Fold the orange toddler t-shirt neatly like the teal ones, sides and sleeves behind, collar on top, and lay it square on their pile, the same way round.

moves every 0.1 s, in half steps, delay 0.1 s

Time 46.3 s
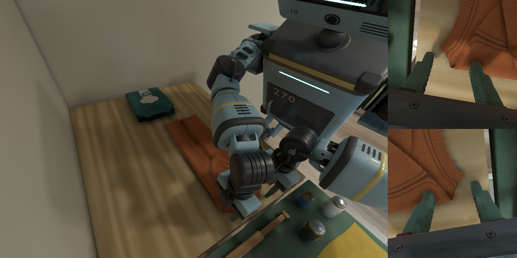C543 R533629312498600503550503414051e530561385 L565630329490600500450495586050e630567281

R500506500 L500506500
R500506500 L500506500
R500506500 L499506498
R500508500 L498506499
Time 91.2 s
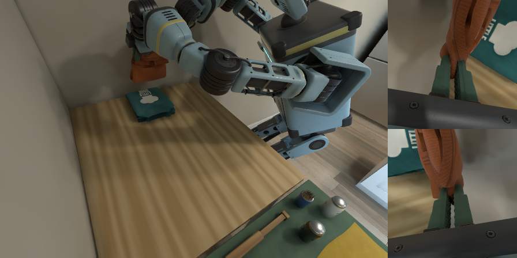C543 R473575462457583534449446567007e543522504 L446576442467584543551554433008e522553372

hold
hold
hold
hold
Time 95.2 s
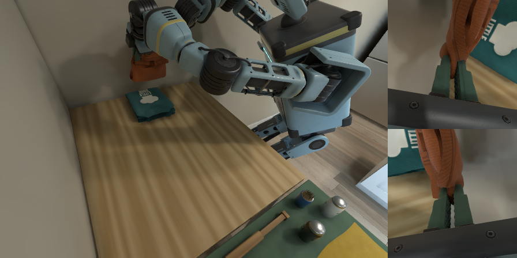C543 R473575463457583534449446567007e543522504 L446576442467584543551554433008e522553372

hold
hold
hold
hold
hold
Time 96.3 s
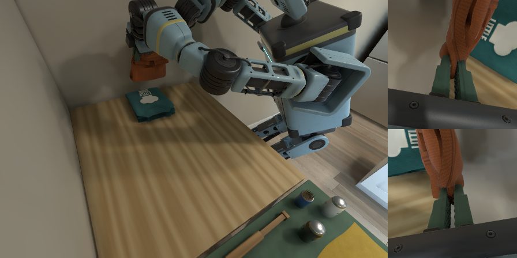C543 R473575463457583534449446567007e543522504 L446576442467584543551554433008e522553372

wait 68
Re493512506
Re485528513
R500500500e481538516
Re481542514
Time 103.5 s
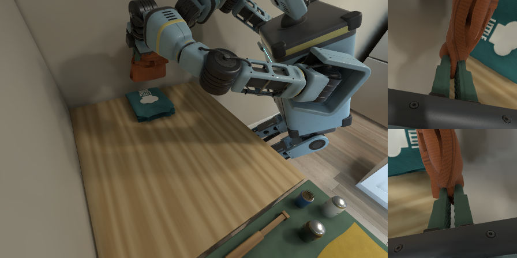C543 R473575463457583534449446567007e541525506 L446576442467584543551554433008e522553372

Re480546512
Re484544509
R499500498e488544508
Re485548500
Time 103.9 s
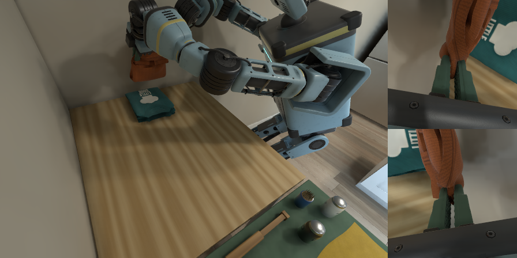C543 R473575463457584534449446567007e537535508 L446576442467584543551554433008e522553372

Re490544501
R499502498e493532496 L498502499500502500500
R494502493501504502500 L491502496500504500500
R489502491501506502500 L486502496501506502500
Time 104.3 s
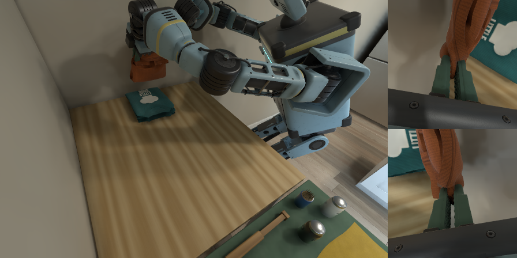C543 R473575462457584534449446567007e535544508 L446576442467584543551554433008e522553372

R489506489501506502500e504488478 L484506494501506502500
R489506489501506502500 L484508494500506500500
R489506489500506500500 L486508496500506500500
R489510489500506500500 L486510494500506500500
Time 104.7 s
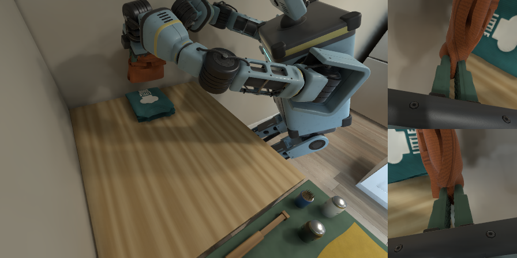C543 R470576460458583536452445569007e535543503 L443577441469584545548554431008e522553375

R489510489 L484510494
R489510491501504502500 L486512496501504502500
R492512492500504500500 L488512495501504502500
R492516492500504500500 L488516495500504500500
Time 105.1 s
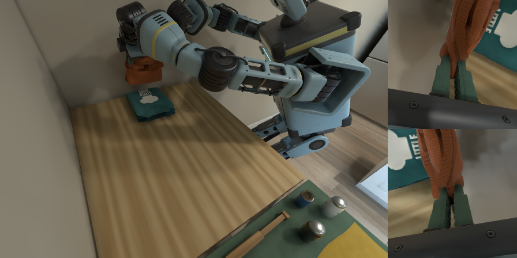C543 R468578458459583538455445570007e536544498 L439580440470584546545555430008e521554378

R492518492 L490518494
R492520492498502501500 L490522494498502501500
R493522491498502501500 L492524494498502501500
R496526493498502501500 L495524495
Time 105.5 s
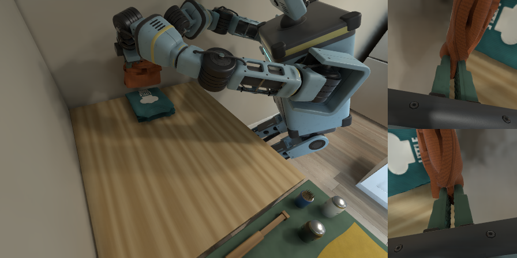C543 R466582456460583538456446571007e536546494 L437584438471584546544554429008e521555381

R496526495498502499500 L496524495498502499500
R500524494498502499500 L500524492
R507520488498500499500 L506522490496502499500
R512518482495500497500 L510520483495500497500
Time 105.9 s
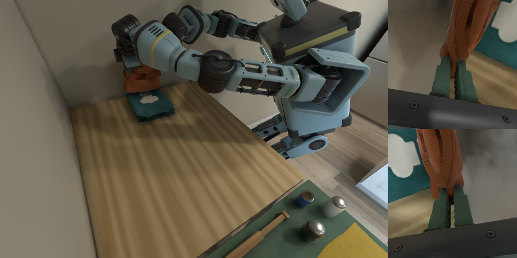C543 R465588455461584538456447573007e536549492 L436589437473585545544553427008e521558381

R514518477493502496500e501530496 L514518477493500496500
R516518477493502496500e498534492 L516520475493502496500
R514522477493500496500e498524494 L514520477493502496500
R514522477493500496500e498522494 L514524477492500494500
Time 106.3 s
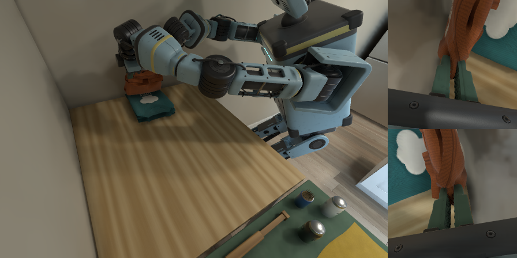C543 R468592450464587534455452575007e536554491 L439593433475588541545548425008e521559376

R513516478490500494500 L513516478490500494500
R513522480490500493500 L513522480490500494500e500498492
R514520482490502494500 L511520480490500494500
R513522480490502494500 L511522480490502494500
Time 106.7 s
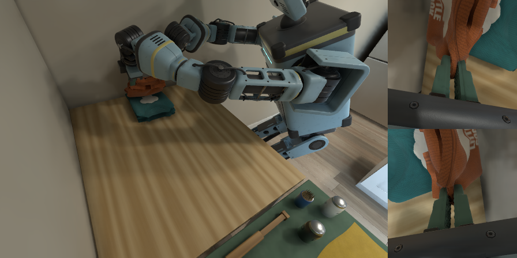C543 R471597445467590528453459578007e535558490 L442598428479591535547541422008e521561373

R512524482490500493500 L512524482490502493500
R510522483488500493500 L510522483488500493500
R509522487488500495500 L510522485488500495500
R509520487490500494500 L509522487490500494500
